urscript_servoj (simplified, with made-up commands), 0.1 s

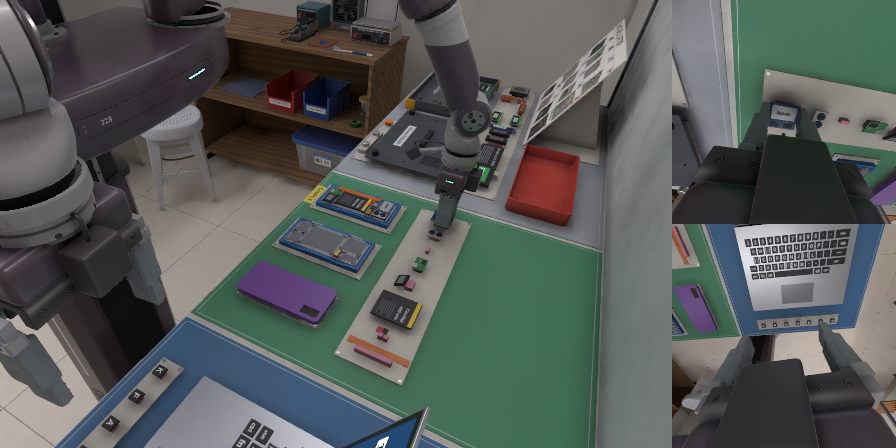R joints 22 15 22 131 0 12 -22, 299 -285 1066, 0 0 -100, 0 -100 0, 94. L joints 15 81 11 60 0 29 -21, 522 312 831, 0 0 -100, -11 -99 0, 39. Torso joints 864. Base. Camera 550 -417 1362, -27 73 -63, 93 37 2
right: servoj([0.3869, 0.2619, 0.3845, 2.2796, 0.0026, 0.2160, -0.3896])
right: rq_move(0)
left: servoj([0.2621, 1.4055, 0.1850, 1.0455, 0.0085, 0.5038, -0.3748])
left: rq_move(148)
set_torso([0.864])
set_base([0.000, 0.000, 0.0000])

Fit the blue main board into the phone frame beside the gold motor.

right: servoj([0.3881, 0.2615, 0.3847, 2.2801, 0.0035, 0.2155, -0.3916])
left: servoj([0.2411, 1.2901, 0.2361, 1.1683, 0.0092, 0.4457, -0.3548])
left: rq_move(154)
